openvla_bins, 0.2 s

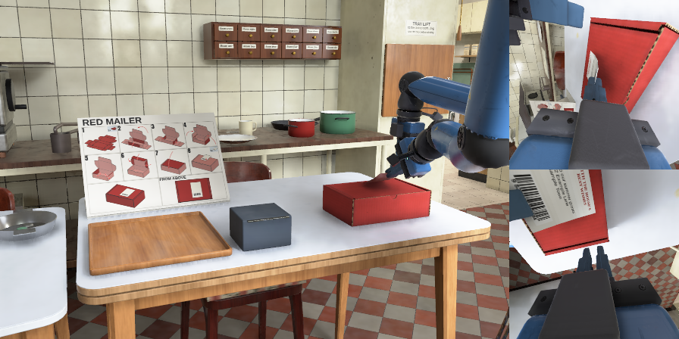R 438 -25 1347, -2 95 30, -33 -29 90, 13. L 376 8 1244, -27 39 88, 19 92 -35, 0. Base. Camera 1165, 0 -98 -22

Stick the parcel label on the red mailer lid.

93 134 119 120 129 125 35 130 138 126 128 128 128 0 128 128 128
